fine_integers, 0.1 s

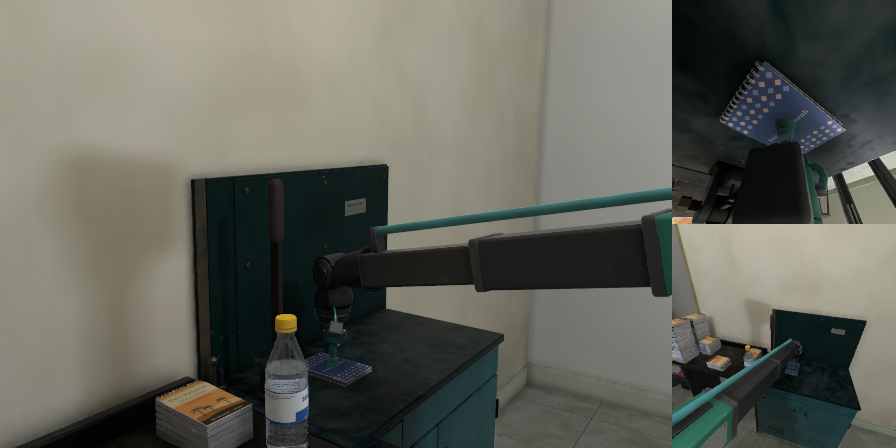R 858 410 10, 0 0 -100, 0 -100 0, 0. Camera -194 727 475, 94 -29 -16, -29 -96 0
85777,40958,1044,-31395,38,20,0

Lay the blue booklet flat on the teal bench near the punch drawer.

85780,40955,871,-31408,30,41,4000
